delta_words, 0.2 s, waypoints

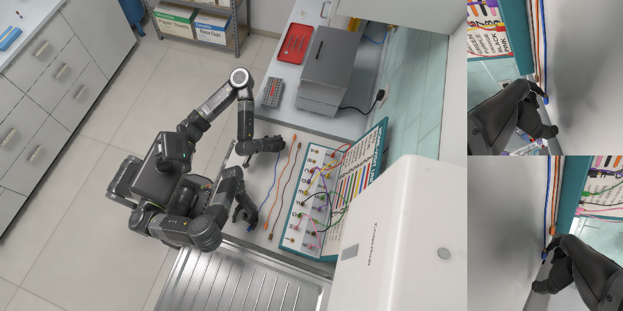R -39 1205 247, -32 57 -76, 93 5 -35, 48, tips 15 4 124, 15 90 125, 7 43 74, -10 40 66, -21 39 60. L 122 1206 651, 26 58 77, -93 -5 36, 48, tips 15 -4 124, 15 -90 125, 6 -44 74, -10 -40 66, -21 -39 59. Base. Camera 1222, -6 90 43, 100 7 0

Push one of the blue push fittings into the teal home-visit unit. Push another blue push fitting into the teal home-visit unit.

R right 3 up 1 near 2 cw 2 tipleft 1 close 8t501507497i501494498m500500500r500499500l500500500 L right 4 up 2 near 1 ccw 2 tipleft 1 close 8t500493498i501506498m500500500r500500500l500500500 B500500500
